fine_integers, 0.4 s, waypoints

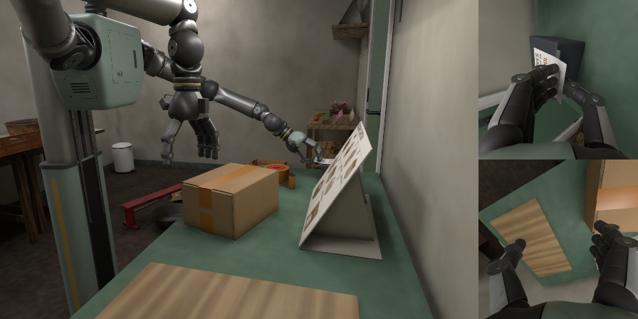R 437 -357 250, -3 -4 -100, 48 87 -5, 110, tips 0 -64 145, 23 63 147, 0 63 146, -23 63 147. L 793 241 84, 77 -16 -62, -60 12 -79, 1, tips 0 11 145, 23 -8 147, 0 -8 147, -23 -8 147. Base. Camera 643 -1035 427, -13 96 -26, 99 13 -3
43664,-35679,24994,-7792,-30234,796,10957,0,-6447,14512,2303,6333,14667,0,6280,14614,-2303,6272,14672,79323,24055,8421,-15282,18735,-9166,149,0,1108,14526,2303,-791,14696,0,-811,14712,-2303,-805,14687,0,0,0

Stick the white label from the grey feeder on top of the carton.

43643,-35665,25010,-7792,-30241,802,10895,0,-6491,14506,2303,6356,14663,0,6248,14621,-2303,6308,14665,79289,24068,8330,-15297,18755,-9151,0,0,10,14096,2303,-383,14502,0,-219,14515,-2303,-411,14464,2,-2,2
